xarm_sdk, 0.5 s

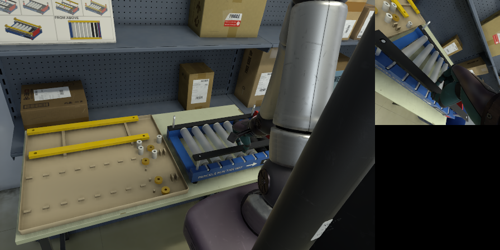R 380 -159 126, 1 -28 -96, 100 1 1, 8, tips 15 30 124, 15 62 125, 7 45 63, -10 43 56, -22 42 51. Base. Camera -157 358 710, 71 -38 -59, -39 -91 13
arm.set_servo_cartesian([380.0, -158.9, 126.0, 179.5, 16.0, 90.5])
arm.set_gripper_position(75)
arm.move_thumb(15.5, 30.2, 123.7)
arm.move_index(15.3, 62.3, 124.7)
arm.move_middle(6.8, 45.0, 62.6)
arm.move_ring(-10.3, 42.9, 56.0)
arm.move_little(-22.0, 41.7, 50.8)
base.move(0.0, 0.0, 0.0)

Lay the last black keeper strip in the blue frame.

arm.set_servo_cartesian([380.6, -159.1, 112.9, 179.7, 16.5, 90.5])
arm.set_gripper_position(0)
arm.move_thumb(19.9, 65.0, 107.8)
arm.move_index(22.5, 28.8, 107.9)
arm.move_middle(6.7, 45.0, 62.5)
arm.move_ring(-10.6, 42.3, 56.0)
arm.move_little(-21.6, 41.8, 50.6)
